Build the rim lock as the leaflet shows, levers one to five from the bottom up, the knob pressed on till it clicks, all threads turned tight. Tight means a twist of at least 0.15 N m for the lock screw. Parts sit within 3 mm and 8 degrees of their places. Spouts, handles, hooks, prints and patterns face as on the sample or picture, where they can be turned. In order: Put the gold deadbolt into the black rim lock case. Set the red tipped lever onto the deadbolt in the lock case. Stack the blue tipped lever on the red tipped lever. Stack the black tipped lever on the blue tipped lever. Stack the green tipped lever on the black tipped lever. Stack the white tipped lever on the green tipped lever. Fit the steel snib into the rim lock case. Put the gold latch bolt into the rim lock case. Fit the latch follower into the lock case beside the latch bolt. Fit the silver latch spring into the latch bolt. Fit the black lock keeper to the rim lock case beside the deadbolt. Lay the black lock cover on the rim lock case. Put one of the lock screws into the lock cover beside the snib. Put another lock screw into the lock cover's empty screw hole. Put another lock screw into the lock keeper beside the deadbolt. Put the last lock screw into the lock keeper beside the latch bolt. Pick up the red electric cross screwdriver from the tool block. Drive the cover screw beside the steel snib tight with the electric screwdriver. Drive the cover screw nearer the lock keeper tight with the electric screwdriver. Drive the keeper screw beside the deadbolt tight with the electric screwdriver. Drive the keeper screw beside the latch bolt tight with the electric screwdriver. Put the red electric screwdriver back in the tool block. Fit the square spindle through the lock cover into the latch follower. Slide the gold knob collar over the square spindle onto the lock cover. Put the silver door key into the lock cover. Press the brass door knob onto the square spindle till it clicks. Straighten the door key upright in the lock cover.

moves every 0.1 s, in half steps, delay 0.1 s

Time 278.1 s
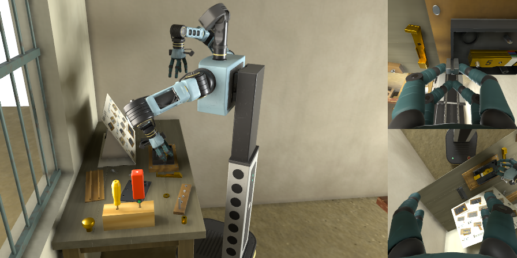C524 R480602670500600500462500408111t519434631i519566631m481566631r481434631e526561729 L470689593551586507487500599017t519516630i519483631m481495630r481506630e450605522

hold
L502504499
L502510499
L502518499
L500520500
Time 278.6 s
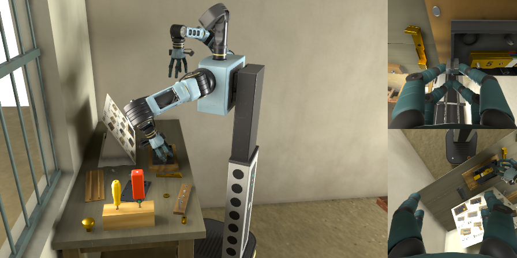C524 R480602670500600500462500408111t519434631i519566631m481566631r481434631e526561729 L470690593551586506487500599017t519517630i519483631m481495630r481506630e450606523

L500520500
L500516500t500495499i500510497m500509496r500491496
Lt500498500i500503499m500503499r500497499
Lt500501500i500499500m500499500r500501500
Lt500503500i500497500m500497500r500504500
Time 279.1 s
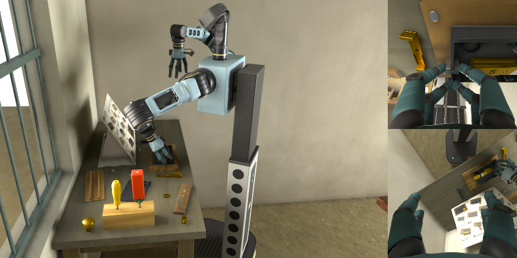C524 R480602670500600500462500408111t519434631i519566631m481566631r481434631e526561729 L470694593551586507487500599019t519517631i519483631m481494631r481506630e449607524

L500502500t500505500i500495500m500496500r500506500
Lt500507500i500493500m500486500r500517501
Lt500507500i500497500r500519501
L503500501t500507500i500500501m500490500r500515501
Lt500507500i500501500m500495500r500513501
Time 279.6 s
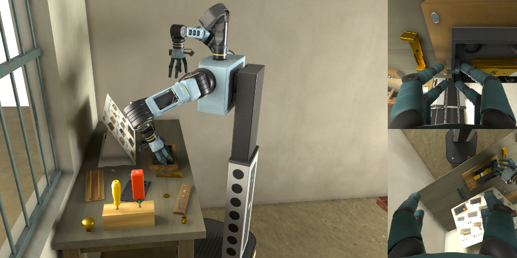C524 R480602670500600500462500408111t519434631i519566631m481566631r481434631e526561729 L470694592551586507487500599030t519523631i519477631m481481631r481517630e449607524

L502492503i500501500r500507501
L502480503t500507501r500499501
L501458502r500496500
L499444503499504506500
L489448505498514523500t500498501
